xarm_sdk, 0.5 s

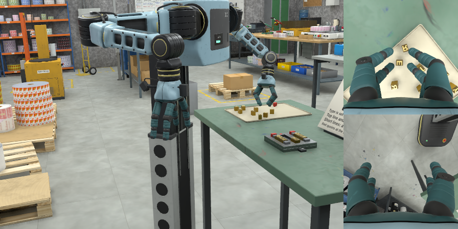R 150 -481 1071, 0 0 -100, 0 100 0, 112, tips 19 -66 131, 19 66 131, -19 66 131, -19 -66 131. L 172 438 940, 2 -42 -91, -100 -2 -1, 29, tips 19 23 131, 19 -22 131, -19 -22 131, -19 22 131. Base. Camera 627 -1361 1369, -46 85 -25, 88 46 -4
right.set_servo_cartesian([149.7, -480.7, 1071.1, -180.0, 0.0, 180.0])
right.set_gripper_position(850)
right.move_thumb(18.6, -65.9, 131.1)
right.move_index(18.6, 65.8, 131.2)
right.move_middle(-18.6, 65.7, 131.2)
right.move_ring(-18.6, -65.8, 131.2)
left.set_servo_cartesian([171.7, 438.0, 939.7, -179.5, -25.2, -89.0])
left.set_gripper_position(218)
left.move_thumb(18.5, 22.6, 130.8)
left.move_index(18.6, -22.2, 130.9)
left.move_middle(-18.6, -22.1, 130.9)
left.move_ring(-18.6, 22.3, 131.2)
base.move(0.0, 0.0, 0.0)

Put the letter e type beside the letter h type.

right.set_servo_cartesian([149.7, -480.6, 1071.1, -179.9, -0.1, 180.0])
right.move_thumb(18.6, -65.8, 131.2)
right.move_index(18.6, 65.7, 131.2)
right.move_ring(-18.6, -65.7, 131.2)
left.set_servo_cartesian([174.9, 438.5, 920.7, -180.3, -25.1, -88.2])
left.move_thumb(18.5, 22.1, 130.8)
left.move_index(18.6, -22.3, 130.8)
left.move_middle(-18.6, -22.6, 130.7)
left.move_ring(-18.6, 22.7, 131.3)
base.move(-0.1, -0.1, 0.0)
